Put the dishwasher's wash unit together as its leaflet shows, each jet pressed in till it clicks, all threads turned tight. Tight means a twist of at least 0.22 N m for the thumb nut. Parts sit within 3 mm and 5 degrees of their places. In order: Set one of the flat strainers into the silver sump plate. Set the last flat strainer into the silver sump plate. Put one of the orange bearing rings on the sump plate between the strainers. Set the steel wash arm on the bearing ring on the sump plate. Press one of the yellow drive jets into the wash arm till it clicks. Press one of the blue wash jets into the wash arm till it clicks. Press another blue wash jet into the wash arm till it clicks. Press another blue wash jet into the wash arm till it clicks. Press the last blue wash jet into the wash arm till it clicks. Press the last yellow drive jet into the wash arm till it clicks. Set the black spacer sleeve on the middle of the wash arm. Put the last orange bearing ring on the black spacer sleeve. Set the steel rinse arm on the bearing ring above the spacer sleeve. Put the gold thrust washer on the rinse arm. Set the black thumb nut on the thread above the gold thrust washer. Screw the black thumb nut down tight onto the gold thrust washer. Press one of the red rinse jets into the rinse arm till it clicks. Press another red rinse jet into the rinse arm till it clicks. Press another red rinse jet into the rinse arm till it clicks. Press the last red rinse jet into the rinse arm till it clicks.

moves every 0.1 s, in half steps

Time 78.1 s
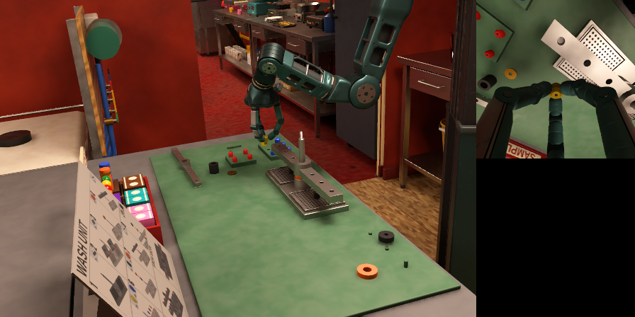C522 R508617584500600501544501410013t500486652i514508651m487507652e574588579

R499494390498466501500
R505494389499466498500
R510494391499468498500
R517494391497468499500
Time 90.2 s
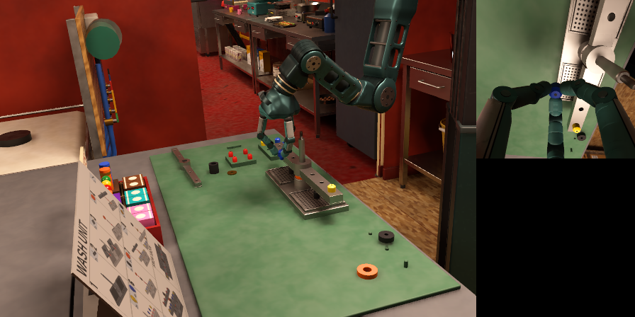C522 R518612540499600501600501492013t500485652i513508652m488507652e583589570

R584492443499464498500
R585504449499464498500
R578518454499466498500
R553534467499474498500
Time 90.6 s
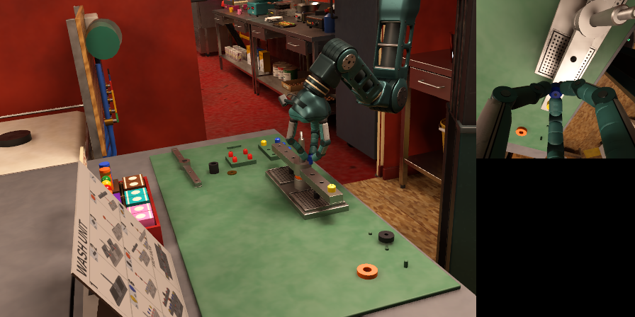C522 R535613529499600501598501518013t500485652i513508652m488507652e591591572

R527540482499482498500
R508530494
hold
R498502501498500501500
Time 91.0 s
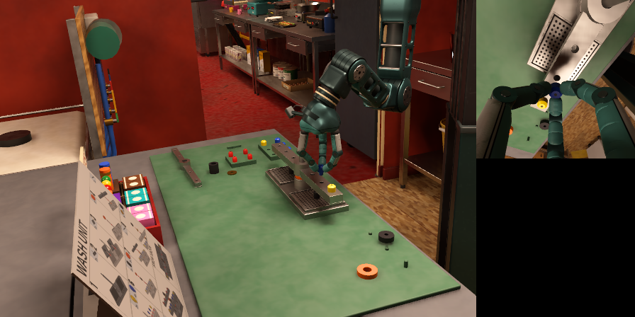C522 R539618527500600500597500526013t500485652i513508652m488507652e594592575

hold
hold
R501514502t500517491i478486485m521488486
R503530503t500523486i471482477m529483478
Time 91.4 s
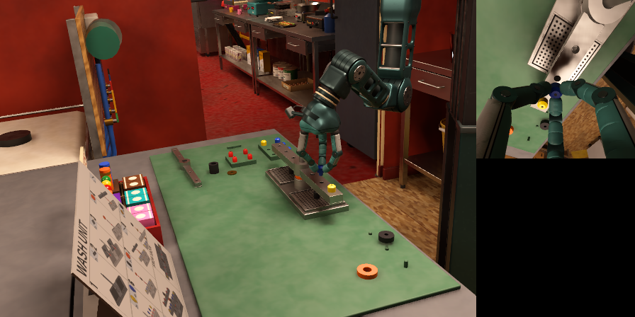C522 R539619527499600500597501526013t500485651i513508652m488507652e595592576

R503534503502500499500t500524485i470482476m530483476
R501528502t500524485i470482476
R500526500i470481476
R501530502
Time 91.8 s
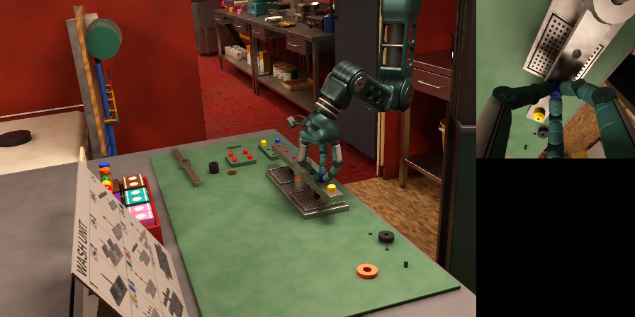C522 R539626527499600501597500526012t500485651i513507651m488507652e597592578

R500532500
R501534502
R503534501
hold
